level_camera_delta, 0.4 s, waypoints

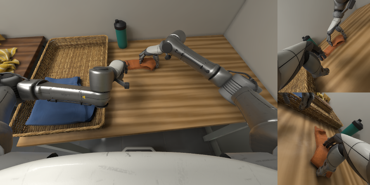R 66 559 560, -6 100 3, -92 -6 40, 93, tips 10 -3 134, 25 106 135, 7 106 135, -11 106 132. L -83 498 411, 5 97 25, -20 26 -95, 38, tips 14 -23 134, 25 -77 135, 7 -78 135, -11 -78 132. Base. Head 0 58. Camera 1361, 0 85 53, 100 0 0

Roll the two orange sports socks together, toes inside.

R506500498500500501473t503514500i500484500m500484500r500485500 L500500500500500500501t500500500i500500500m500501500r500500500 B500500500
